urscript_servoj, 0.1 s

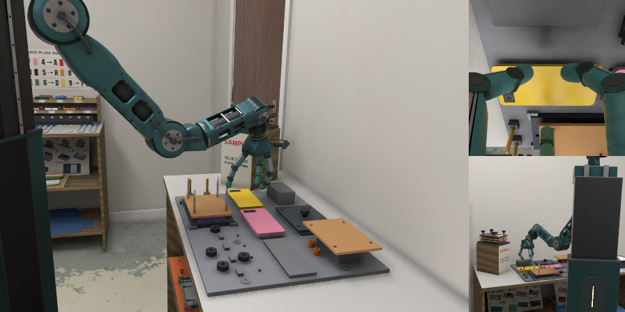R joints -40 35 75 28 -81 137, 456 379 71, -1 0 -100, -8 -100 0, 75, tips 0 -26 153, 23 13 152, -75 43 151. Torso joints 670. Base. Camera 567 -718 425, -16 96 -24, 98 17 3
servoj([-0.6914, 0.6105, 1.3104, 0.4885, -1.4122, 2.3960])
rq_move(125)
set_thumb([0.000, -0.026, 0.153])
set_index([0.023, 0.013, 0.152])
set_middle([-0.075, 0.043, 0.151])
set_torso([0.670])
set_base([0.000, 0.000, 0.0000])

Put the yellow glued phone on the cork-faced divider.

servoj([-0.6953, 0.5967, 1.2941, 0.4781, -1.3782, 2.3885])
rq_move(124)
set_index([0.022, 0.013, 0.152])
set_base([0.000, 0.000, -0.0001])
